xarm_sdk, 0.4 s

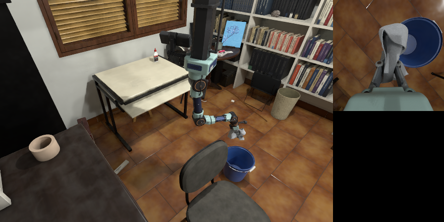R -337 -289 463, -31 -27 -91, -50 86 -9, 6. Base. Camera -388 1108 1719, 40 -67 -62, -87 -50 -1
arm.set_servo_cartesian([-336.6, -289.0, 462.7, -174.2, -23.7, -152.4])
arm.set_gripper_position(57)
base.move(0.0, 0.0, 0.0)

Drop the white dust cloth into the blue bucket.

arm.set_servo_cartesian([-405.3, -228.8, 386.5, -174.3, -24.7, -164.1])
arm.set_gripper_position(39)
